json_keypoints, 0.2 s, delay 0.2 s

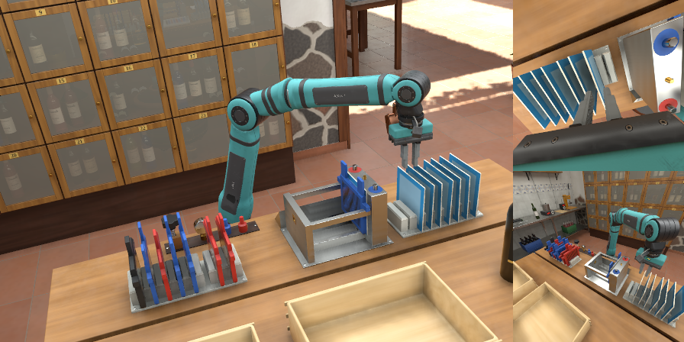R 465 560 1105, 0 0 -100, 10 -100 0, 20. Base. Camera 1771 102 1829, -89 1 -46, 7 99 -12
{"arm": {"points": [464.6, 560.0, 1225.4, 463.0, 579.5, 1105.4, 466.8, 540.2, 1105.5]}, "base": [0.0, 0.0, 0.000]}

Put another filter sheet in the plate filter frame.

{"arm": {"points": [465.4, 562.0, 1172.4, 461.7, 581.0, 1052.3, 469.4, 542.3, 1052.5]}, "base": [0.0, -0.1, 0.000]}
